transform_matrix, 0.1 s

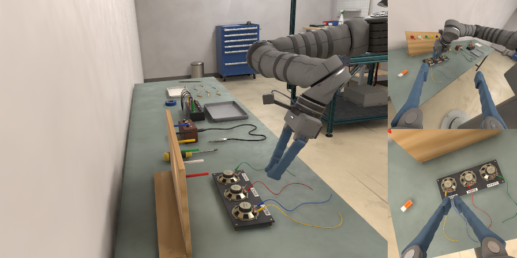R 560 -218 120, 37 -24 -90, -60 -80 -4, 8. L 392 79 296, 16 -94 -29, -97 -20 11, 124. Camera 1100 205 505, -55 -75 -37, -79 61 -6
right matrix: 0.707 -0.603 0.370 0.560 -0.557 -0.797 -0.235 -0.218 0.436 -0.040 -0.899 0.120; gripper: 0.008
left matrix: 0.160 -0.975 0.157 0.392 -0.265 -0.196 -0.944 0.079 0.951 0.109 -0.290 0.296; gripper: 0.124

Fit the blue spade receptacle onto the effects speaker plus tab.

right matrix: 0.619 -0.682 0.389 0.568 -0.576 -0.731 -0.366 -0.206 0.533 0.003 -0.846 0.087; gripper: 0.009
left matrix: 0.159 -0.975 0.158 0.392 -0.264 -0.196 -0.945 0.079 0.951 0.109 -0.288 0.296
